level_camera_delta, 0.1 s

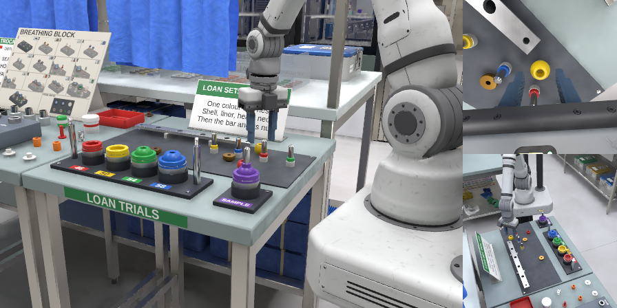R 79 312 1056, 0 100 1, 92 0 38, 45. Camera 359, 1 32 95, 100 -2 0

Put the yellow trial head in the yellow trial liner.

R501506499
